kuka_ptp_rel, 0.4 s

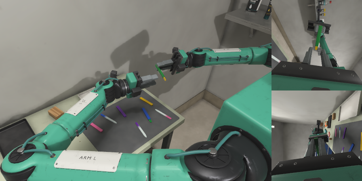R joints 65 55 -79 114 -8 21 -23, 553 -61 189, 20 98 0, 25 -5 -97, 12. L joints 72 46 -88 106 -7 41 -25, 506 7 173, -21 -98 0, -25 5 97, 27. Torso joints 554. Camera 16 495 684, 60 -48 -64, -60 -80 5

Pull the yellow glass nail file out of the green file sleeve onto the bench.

R: GRIP(0.1)
L: PTP_REL {A1 -0.54, A2 -1.46, A3 -0.21, A4 1.99, A5 -0.63, A6 -3.46, A7 0.05}
